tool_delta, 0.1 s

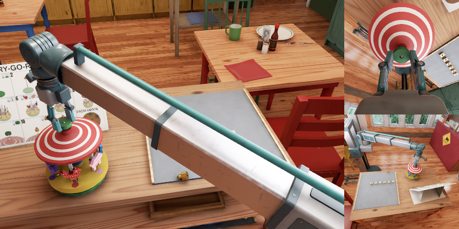R -319 558 659, 0 100 1, 55 -1 84, 38. Base. Camera 1649, -1 63 78, 100 1 0

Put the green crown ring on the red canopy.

R500500504500500500491 B500500500
